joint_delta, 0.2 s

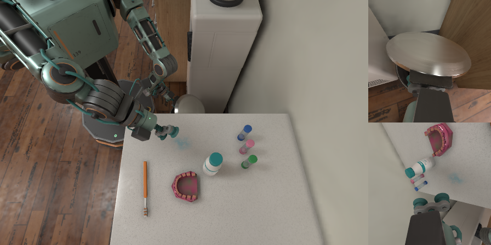R joints 147 -11 -2 84 -29 -14 85, 707 -69 1071, 62 40 -67, -56 -37 -74, 40. L joints 61 -4 14 92 77 71 73, 385 262 466, 74 22 -63, 28 -96 -1, 40. Torso joints 546. Camera 869 -188 1559, -29 32 -90, 71 70 2

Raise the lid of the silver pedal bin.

R471505505493537563529500 L571503481558462494481500
